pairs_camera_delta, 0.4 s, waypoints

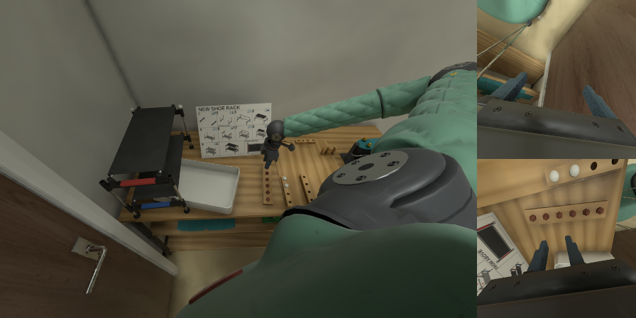R 138 19 912, -10 65 76, 6 76 -64, 34. L -300 756 616, -25 24 94, -90 30 -32, 110. Base. Head -38 50. Camera 1655, 0 -64 -77

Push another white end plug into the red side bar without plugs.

R: position x=+113 y=+82 z=+1 rotation rx=-0.1 ry=-0.7 rz=+1.4 | L: position x=+0 y=+0 z=+0 | base forward=+0 left=+0 turn_left=+0.0 | head pan=+0.1 tilt=+0.0
